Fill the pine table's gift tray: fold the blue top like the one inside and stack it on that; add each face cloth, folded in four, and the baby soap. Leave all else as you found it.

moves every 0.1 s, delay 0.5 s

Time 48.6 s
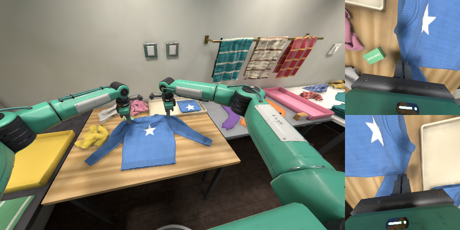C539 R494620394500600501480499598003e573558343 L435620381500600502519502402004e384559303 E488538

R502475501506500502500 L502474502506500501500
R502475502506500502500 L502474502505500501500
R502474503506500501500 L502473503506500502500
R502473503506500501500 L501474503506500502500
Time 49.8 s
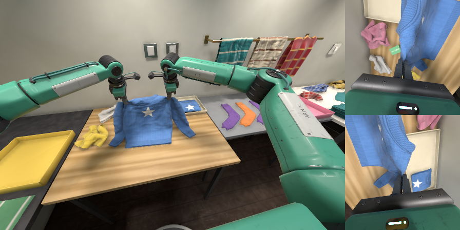C539 R495586398494596528481471594003e582542339 L436586386495596528519528406004e380543299 E488538

R502470506506500502500 L501470506506500501500
R502470506506501502500e499487496 L502470506506500501500e508486501
R502469507506501501500 L502470507506500501500
R502469507506500501500 L502468507506500502500
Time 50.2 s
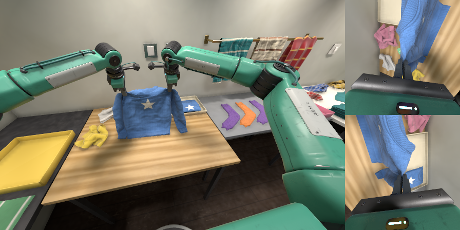C539 R496574400493593536481464591003e583537338 L437574388493593536518537409004e381537298 E488538

R502471506506500501500 L501471507506499501500
R502482504 L501482504
R500493501
R499499499501500500500 L500499499
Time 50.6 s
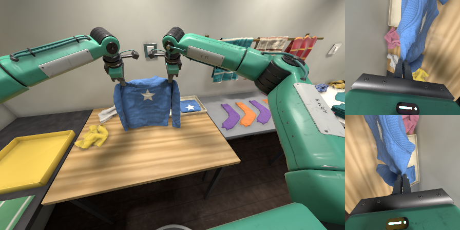C539 R497561404491589544483455588003e583531336 L438561392492590544517544412004e383532298 E488538

hold
hold
hold
hold
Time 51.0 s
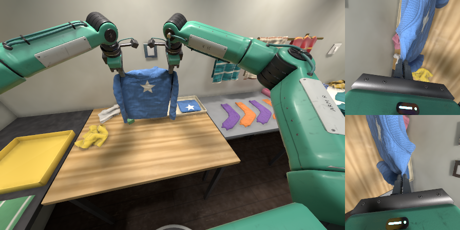C539 R498551406490587549483450585003e583526335 L438552394490587549518550415004e386527298 E488538

hold
hold
hold
R500499498
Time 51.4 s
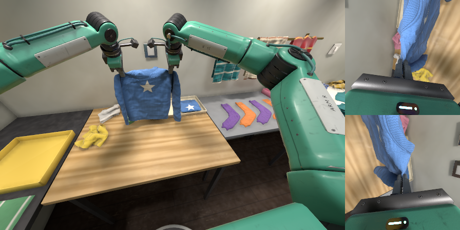C539 R497551406490586550483449585003e583526335 L438552394490587549518550415004e386527298 E488538

hold
hold
hold
hold
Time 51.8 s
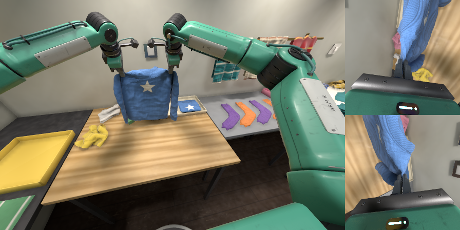C539 R497551406490586550483449585003e583526335 L438552394490587549518550415004e386527298 E488538

hold
hold
hold
hold
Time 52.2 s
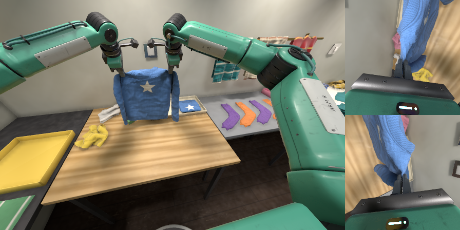C539 R497551406490586550483449585003e583526335 L438552394490587549518550415004e386527298 E488538

hold
hold
hold
hold
